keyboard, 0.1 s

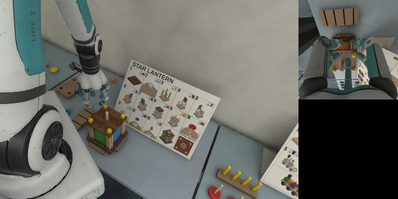R -152 581 557, 0 100 0, 100 0 8, 49, tips 0 -33 146, 30 -10 146, 19 26 146, -19 26 146, -30 -10 146. Base. Camera 755, 9 70 71, 99 -13 0

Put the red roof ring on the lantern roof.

> a26 f9 w3 z17 thumb 0 -2 0 index 1 0 0
